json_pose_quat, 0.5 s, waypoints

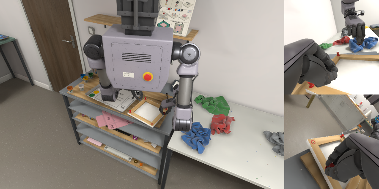R 221 -160 96, 8 9 -99, -6 99 9, 2, tips 15 38 124, 21 55 125, 5 55 125, -12 42 56, -28 40 51. L 351 44 103, -34 -47 -81, -23 88 -41, 0, tips 14 -42 123, 21 -52 126, 5 -50 125, -12 -42 60, -27 -39 54. Base. Camera -759 -112 1019, 78 10 -61, 14 -99 2
{"right": {"position": [0.221, -0.160, 0.096], "rotation": [0.042, -0.026, 0.998, 0.045], "gripper": 0.002, "thumb": [0.015, 0.038, 0.124], "index": [0.021, 0.055, 0.125], "middle": [0.005, 0.055, 0.125], "ring": [-0.012, 0.042, 0.056], "little": [-0.028, 0.040, 0.051]}, "left": {"position": [0.351, 0.044, 0.103], "rotation": [0.199, 0.073, -0.950, 0.230], "gripper": 0.000, "thumb": [0.014, -0.042, 0.123], "index": [0.021, -0.052, 0.126], "middle": [0.005, -0.050, 0.125], "ring": [-0.012, -0.042, 0.060], "little": [-0.027, -0.039, 0.054]}, "base": [0.000, 0.000, 0.000]}

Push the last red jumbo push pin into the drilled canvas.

{"right": {"gripper": 0.000, "thumb": [0.017, 0.049, 0.121], "index": [0.021, 0.049, 0.123], "middle": [0.005, 0.049, 0.122], "ring": [-0.011, 0.041, 0.057], "little": [-0.027, 0.040, 0.051]}, "left": {"position": [0.351, 0.044, 0.102], "thumb": [0.014, -0.045, 0.123], "index": [0.021, -0.050, 0.126], "middle": [0.005, -0.049, 0.125], "ring": [-0.012, -0.042, 0.059], "little": [-0.028, -0.039, 0.054]}, "base": [0.010, 0.042, -0.158]}
